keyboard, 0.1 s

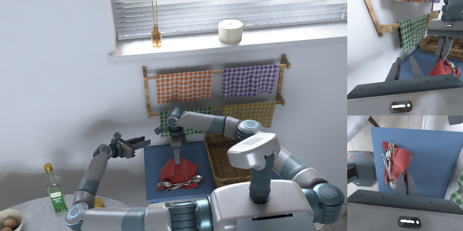R -42 1267 1390, 0 100 0, 0 0 100, 8. L -197 1196 1463, 67 30 68, 72 0 -70, 31. Base. Camera 1364, -3 58 81, 100 5 0

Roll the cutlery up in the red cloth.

R> a2 f5 w6 i1 q1 x2
